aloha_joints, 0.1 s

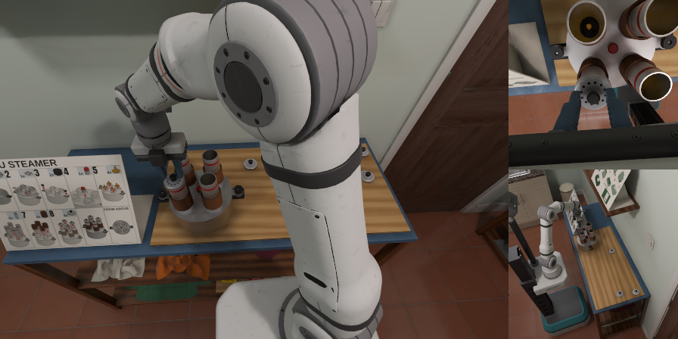R joints -42 16 108 0 56 45, 415 319 267, 0 0 -100, -4 -100 0, 32. Torso joints 505. Base. Camera 1 144 752, 64 -6 -77, -10 -100 0
[-0.733, 0.288, 1.883, -0.004, 0.971, 0.779, 0.29, 0.505, 0.000, 0.000, 0.000]

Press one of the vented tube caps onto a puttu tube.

[-0.662, 0.269, 1.835, -0.003, 1.038, 0.709, 0.29, 0.505, 0.000, 0.000, 0.000]
